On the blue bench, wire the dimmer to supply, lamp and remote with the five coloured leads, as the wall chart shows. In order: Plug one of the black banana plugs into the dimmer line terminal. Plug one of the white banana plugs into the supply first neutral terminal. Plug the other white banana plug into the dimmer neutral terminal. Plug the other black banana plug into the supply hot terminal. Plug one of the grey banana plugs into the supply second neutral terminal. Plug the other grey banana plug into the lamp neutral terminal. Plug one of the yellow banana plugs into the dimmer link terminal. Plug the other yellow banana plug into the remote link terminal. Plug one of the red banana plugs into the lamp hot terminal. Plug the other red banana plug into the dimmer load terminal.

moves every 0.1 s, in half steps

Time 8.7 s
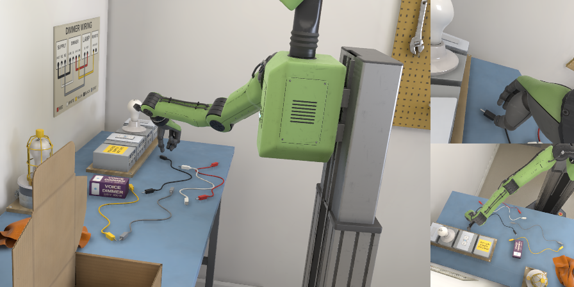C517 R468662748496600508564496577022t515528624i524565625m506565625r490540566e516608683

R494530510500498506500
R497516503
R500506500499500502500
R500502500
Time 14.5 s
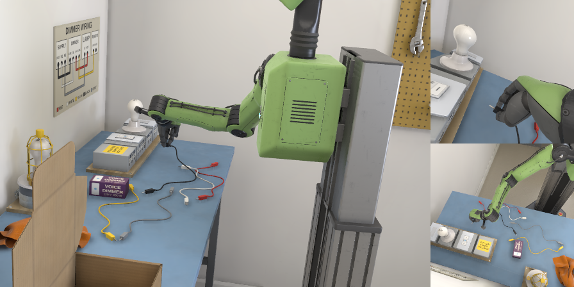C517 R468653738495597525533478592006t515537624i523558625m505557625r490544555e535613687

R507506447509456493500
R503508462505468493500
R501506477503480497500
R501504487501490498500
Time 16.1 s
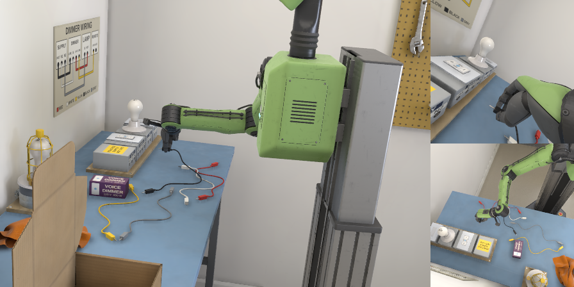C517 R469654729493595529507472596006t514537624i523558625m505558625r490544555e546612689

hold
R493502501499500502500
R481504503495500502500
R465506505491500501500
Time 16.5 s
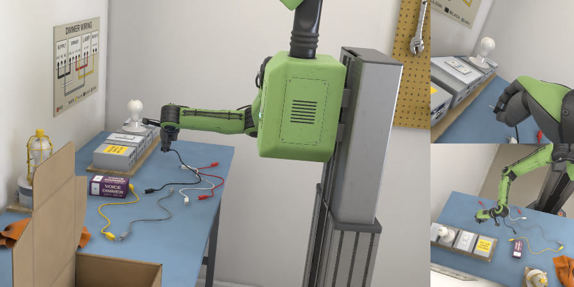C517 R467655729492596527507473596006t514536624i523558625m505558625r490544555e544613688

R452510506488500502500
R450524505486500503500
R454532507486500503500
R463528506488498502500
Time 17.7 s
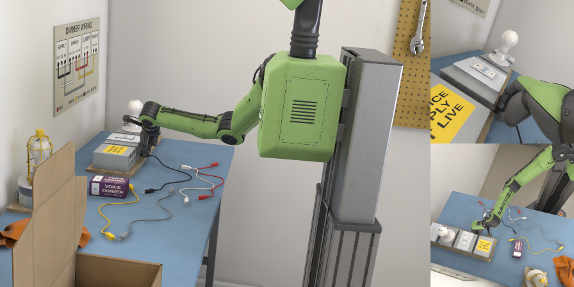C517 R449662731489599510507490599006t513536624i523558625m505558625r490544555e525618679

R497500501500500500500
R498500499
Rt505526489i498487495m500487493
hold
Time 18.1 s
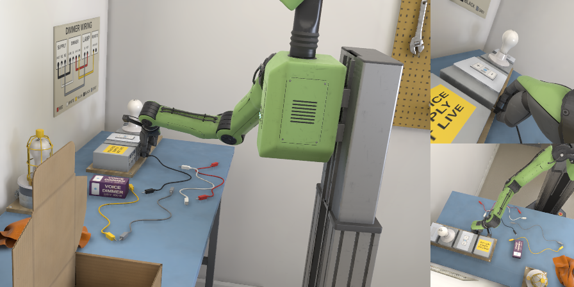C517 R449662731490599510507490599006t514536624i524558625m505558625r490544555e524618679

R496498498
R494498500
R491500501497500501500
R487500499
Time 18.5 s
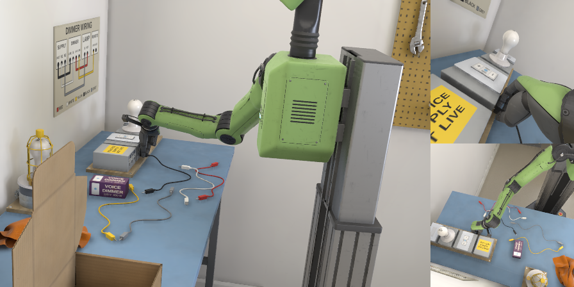C517 R449662731490599510507491599006t514536624i524557625m505557625r490544555e523617679

R486498498497500501500
R484500497497500501500
R483500499497498501500
R481500499497498501500
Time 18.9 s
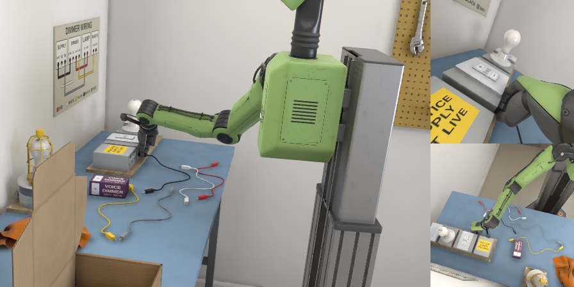C517 R447662731490599508508493599006t513536624i524557625m505557625r490544555e521617678

R481500499
R479500498
R479500498
R479500498499496502500
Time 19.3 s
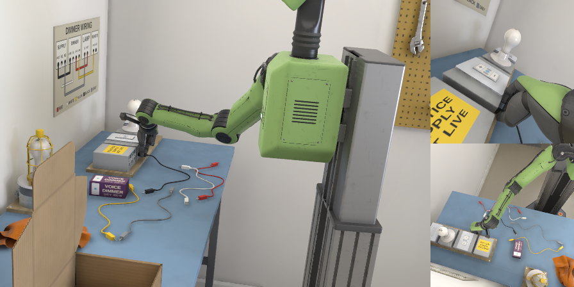C517 R447662731490599507508494599006t513536624i523557625m505557625r490544555e520617678

hold
hold
R488500497502496501500
R498500495504496502500
R502500494504498500500
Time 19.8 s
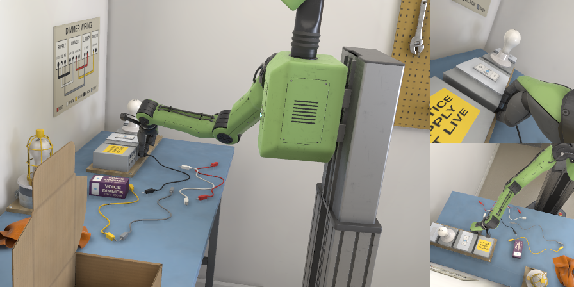C517 R447662731489599508508493599006t514536624i523558625m505557625r490544555e521617678

R506498496
R504498495503498499500
R503498497
R503498497
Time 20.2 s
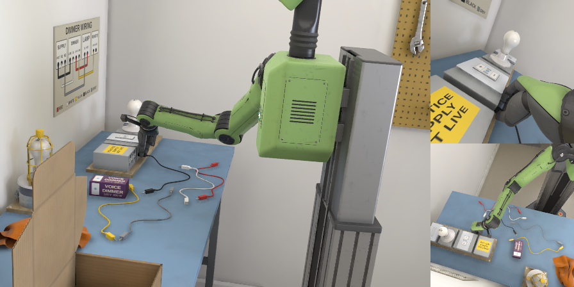C517 R448662731489599510507491599006t516537624i524559625m505557625r490544555e523617679

Rt501526488m500488494
R501498498500500500500 B500500500
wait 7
Rt501524490
R503498499t500512496i499493498m500494498
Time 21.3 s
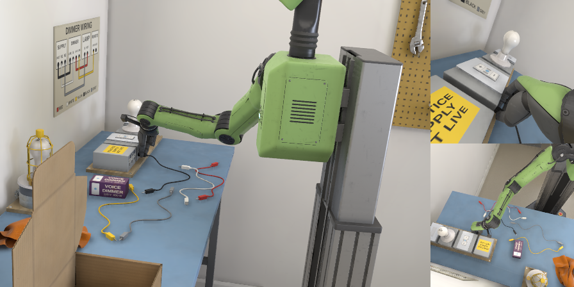C517 R448662731489599510507491599006t515537624i524559625m505557625r490544555e523617679

R504498500501500498500t500499500i500501500m500501500
R505496498t500499500i500502500m500502500
Rt500498500i500503500m500503500
Rt499497500i500503500m500503500
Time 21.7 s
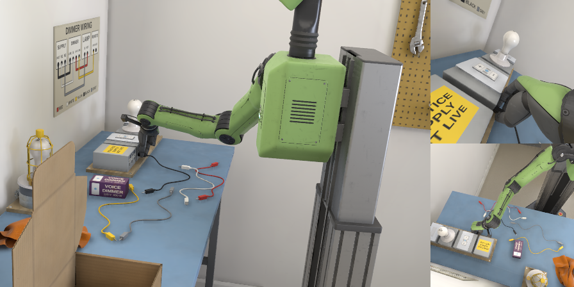C517 R448662731490599510507491599011t516535624i524561626m505560625r490544555e523617679

R502496501
R504488500502500501500i500501500m500501500r500499502
R513478499504502500500t500496500i499502500m500503500r500497506
R538464497510506496500t500496500m501503500r500497506
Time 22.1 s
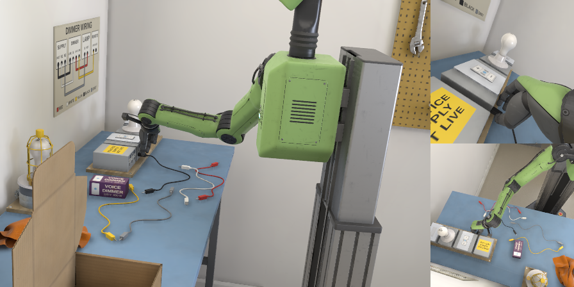C517 R450659731490599512508489599016t515532624i524564626m505563625r490542558e525617680

R560456486514506493500r500498507
R567474454511504494500
R563500422504502495500r500500504
R542520411496498498500
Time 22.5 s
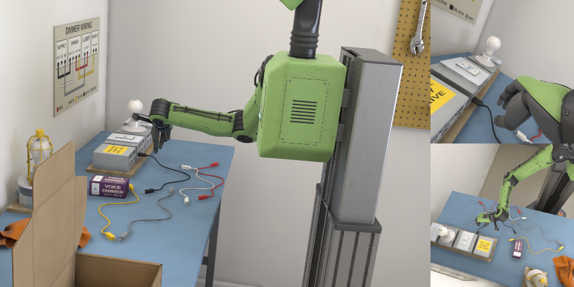C517 R463654722494598520510481598022t515529624i523565626m506565626r490540565e538617684

R520530415489496500500
R507526436488496502500
R502516460493498501500
R499508482
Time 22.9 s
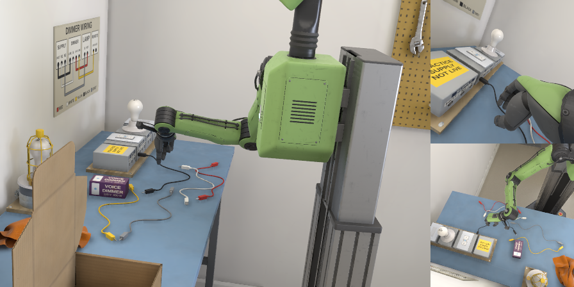C517 R466659708493599514508486599022t515528624i523565626m506565626r490540566e542622680

R499504493
hold
R498500499500500500500
B500500499
B500500489
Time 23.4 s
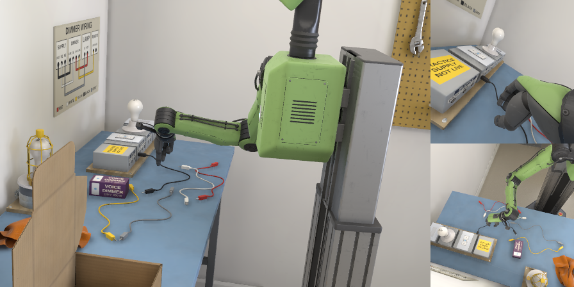C517 R465659707493599513508487599022t515528624i523565626m506565626r490540566e541622680

B500500472
R502502501 B500500454
R504502502 B500500444
B500500444
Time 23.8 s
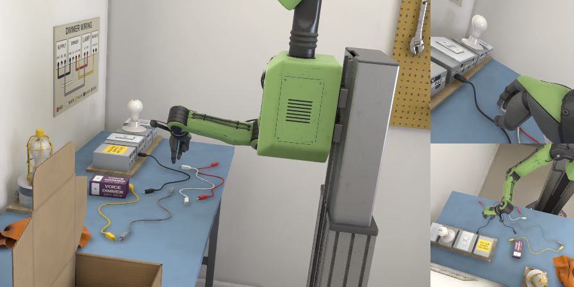C517 R482659719495599514520487597022t515528624i523565626m506565626r490540566e554622682

B500500453
B500500470
hold
R496498498
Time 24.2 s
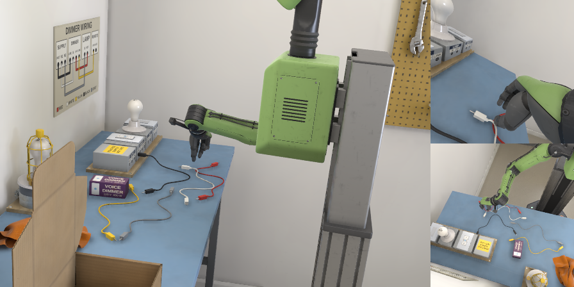C517 R496660726496599514529487595022t515528624i523565626m506565626r490540566e564622683

hold
hold
hold
hold
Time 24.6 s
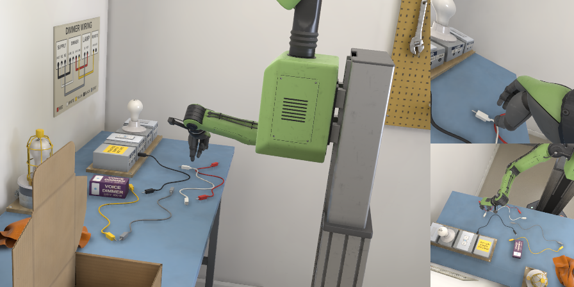C517 R495659726496599514529488595022t515528624i523565626m506565626r490540566e564622683

R494500498498498499500
R488500497
hold
hold
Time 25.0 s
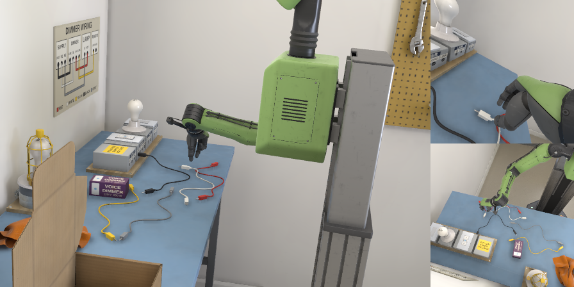C517 R494659726496599513528489595022t515528624i523565626m506565626r490540566e562623683

hold
hold
R498500499500500500500
hold
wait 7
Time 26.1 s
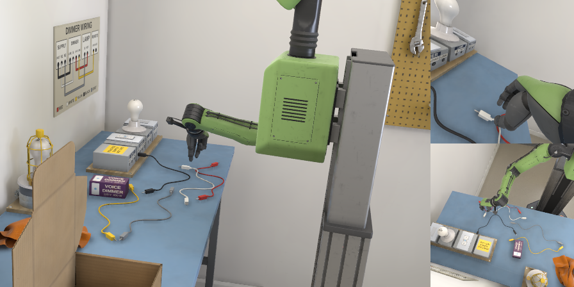C517 R494659726496599513528489595022t515528624i523565626m506565626r490540566e562623683

R495504502499500502500
R488512503497498501500
R481528505495498502500
R476540505492498503500
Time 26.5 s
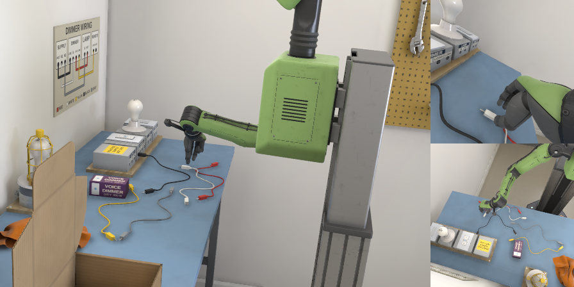C517 R491664727494599510527492596022t515528624i523565626m506565626r490540566e560624682

R482538506494498504500
R492530503497498503500
R497520501
R500510500499500502500
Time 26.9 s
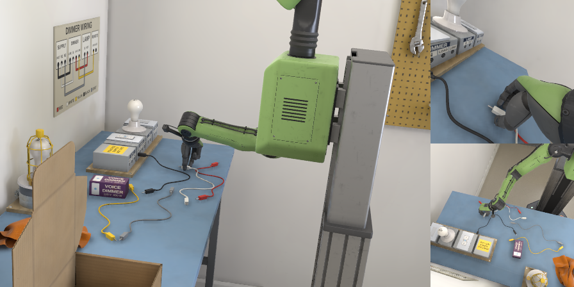C517 R489669727492599507526495596022t515528624i523565626m506565626r490540566e558626679

hold
hold
Rt500504500i500494500m500495500
hold
Rt500505500i500493500m500494500
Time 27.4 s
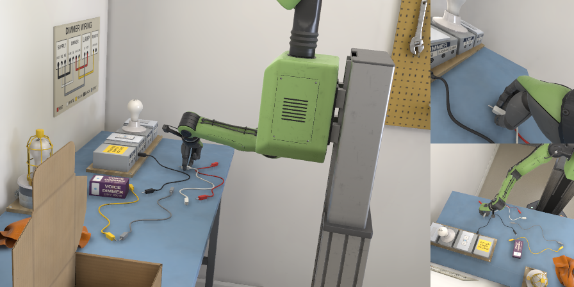C517 R489670727492599507526495596018t515530624i524562626m506563626r490540566e558626679

Rt500504500i500493499m500494500
Rt500504500i500493499m500494500
Rt500499500i500498500m500494500
Rt501507498i499497499m500498498
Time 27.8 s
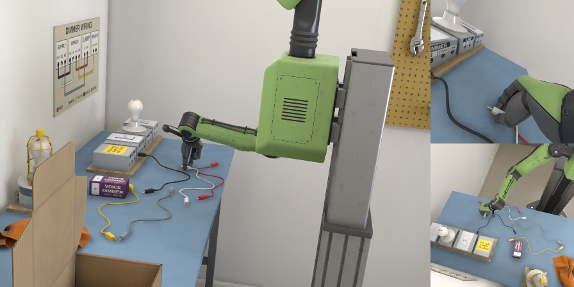C517 R489669727492599507526495596009t515532625i524556626m506557626r490540566e558626679

Rt502518494i498493497m499494496r500500498
Rt503527489i497488495m499491494r500500497
Rt503527489i497487494m499488494
Ri497486494r500500497
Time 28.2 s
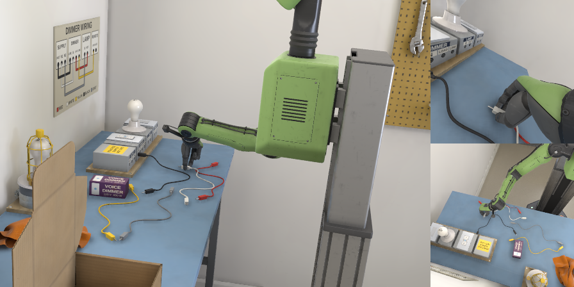C517 R489670727492599507526495596007t515535624i523556626m506556625r490540564e558626679

Rr500500497
hold
Rr500501497
hold
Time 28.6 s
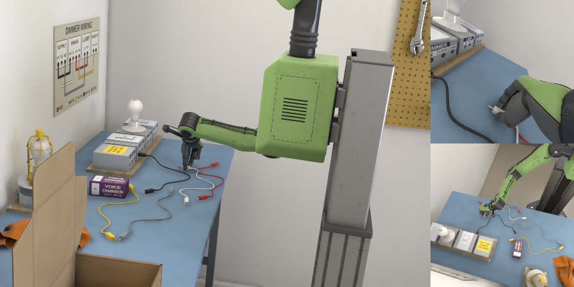C517 R489670727492599507526495596006t515535624i522556626m506556625r490541560e558626679

R500498500
R500488500501500498500r500501497
R499470497503500499500
R492444492503500499500
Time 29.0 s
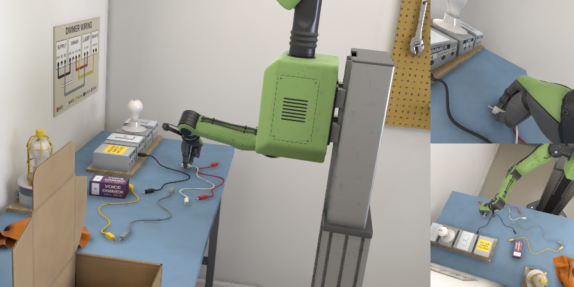C517 R489667727492599508526494596006t515535624i522556626m506556625r490542557e558625680

R479428483501500498500
R454432459494494500500
R432450439484488502500
R428478435481486505500
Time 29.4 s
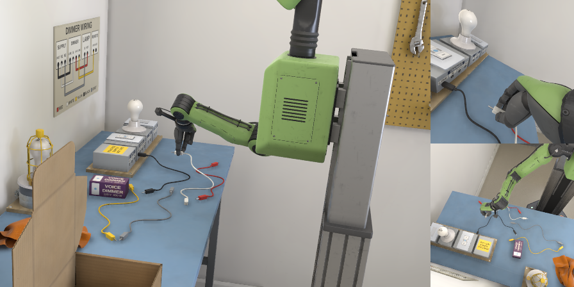C517 R479653719492600503522499598006t515535624i522556626m506556625r490542556e549625679

R433502442482486506500
R452510458488488503500
R471508475492492503500
R486506487t502526489r500501499
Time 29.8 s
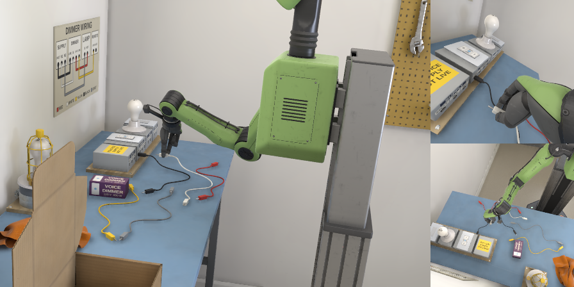C517 R469654709489599492513509599006t515535624i522556626m506556625r490542556e540628673

hold
hold
hold
hold
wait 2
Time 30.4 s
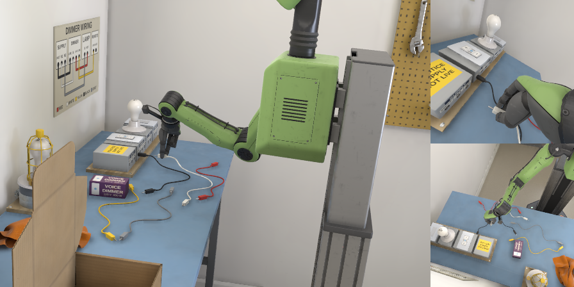C517 R468654709488599492513510599006t514535624i522556626m506556625r490543555e539628673

R491500501498500499500
R480502502496500500500
R464508504493502501500
R452514506490502502500
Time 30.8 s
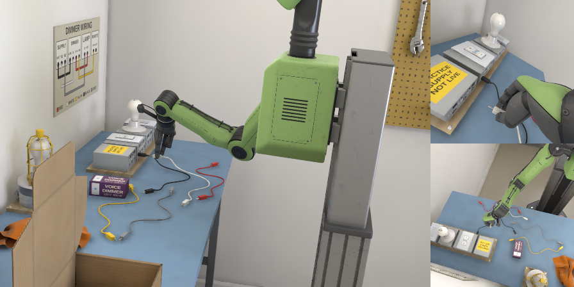C517 R462656710488598487514514598006t514535624i522556626m506556625r490543555e535627672

R447524508488502502500
R449532507488502502500
R462528503492500503500
R473520502495500502500
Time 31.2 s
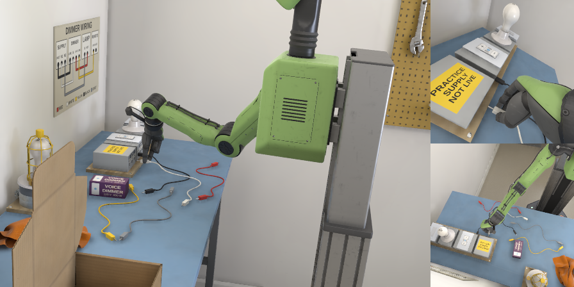C517 R452662711487597480514522597006t514535624i522556626m506556625r490543555e525624669

R481510503
R481502503497500501500
R481500503497500501500
R484500502497500501500
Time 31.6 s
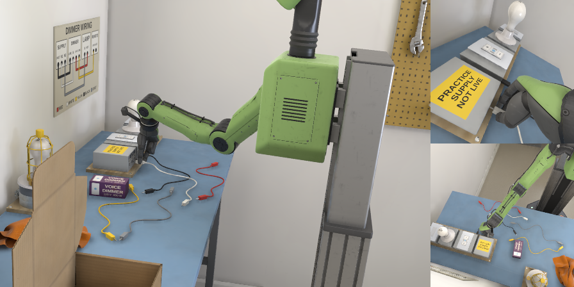C517 R448663711486596478514524596006t514535624i522556626m506556625r490543555e520622669

R489500500
R493498501
R496498500500500500500
hold
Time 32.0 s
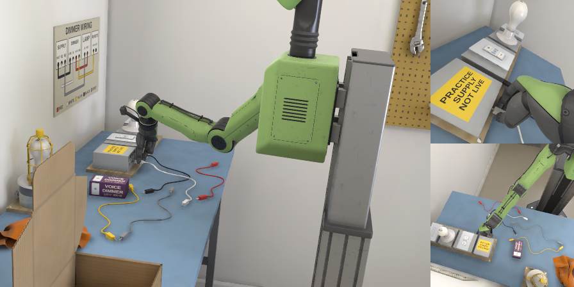C517 R448662712486596477514525596006t514535624i522556625m506556625r490543555e519621669

R496500498
hold
hold
R494500500500500500500
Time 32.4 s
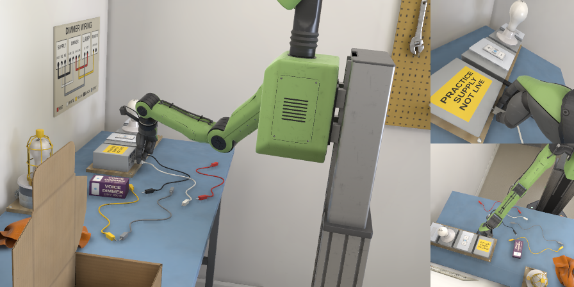C517 R447662712486596477514525596006t514535624i522556626m506556625r490543555e519621669

R492500499
R489498500497500501500
R487498499
R484498497
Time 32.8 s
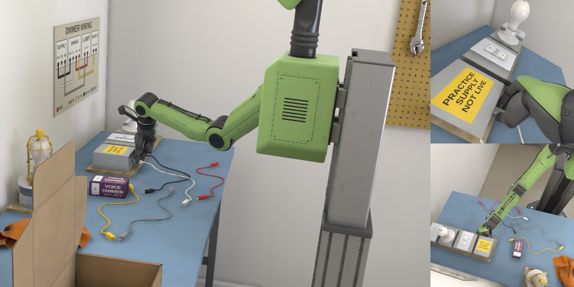C517 R446662712486596476515526595006t513535624i522556626m506557625r490543555e517620669

R481500499497500501500
R479498498
R481498499499498502500
R481498499499498502500
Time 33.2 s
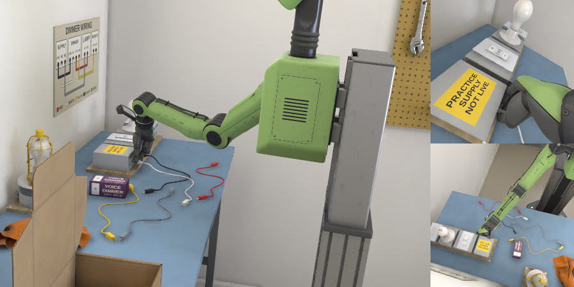C517 R445663712486596474515528595006t512535624i522556625m506557625r490543555e515618668

R481498499
Rt507525490i499486494
R482498497
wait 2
R489498495
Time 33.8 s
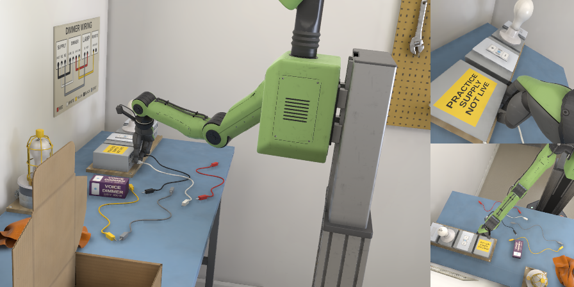C517 R445663712486595473515529595006t511535624i523556625m506557625r490543555e514617668

R498498495503498503500
R502498496504498502500
R504498495504498502500
R504498495
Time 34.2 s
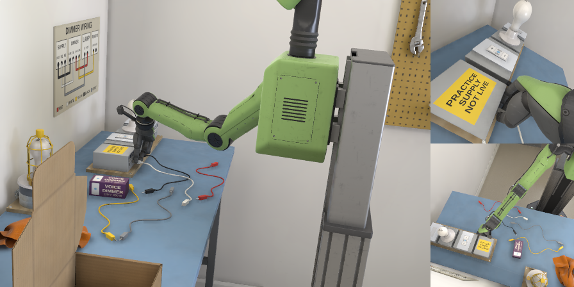C517 R445663712486596475514526595006t513536624i523557626m506557625r490543555e516619668

Rt504525490i497485494m499487493
hold
R502498496
Rt502518493i498488495m499490495
Rt501506498i500496498m500496498
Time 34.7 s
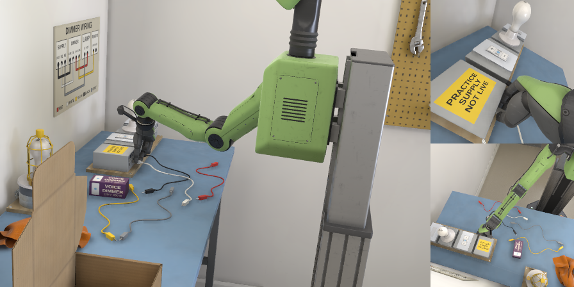C517 R445662712485596476514526596007t513536624i523557626m507558626r490543555e517620668

Rt500499500i500501500m500501500
R503496499t500498500i500502500m500502500
R503496499t500497500i499503500m500503500
R503496499t500497500i500503500m500503500
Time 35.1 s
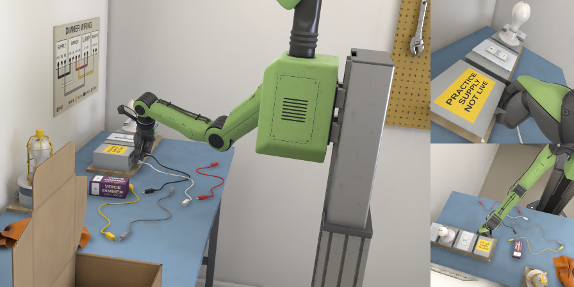C517 R446662711486596476514526596013t514533624i523561626m507561626r490543555e517620669

R503496499i500502500
R504490500500500500500i500502500r500499502
R512480498503500499500t501497500i500504499m499503499r500498506
R536464496506502496500r500497507
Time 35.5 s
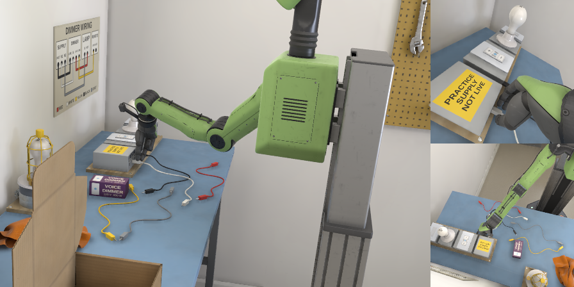C517 R448659711486596477514524596019t514530624i523564625m506564625r490541559e518620669

R560454491509502493500r500498506
R580462475515496495500m500501500r500499505
R593478459521488502500
R598496443527476509500i500499500
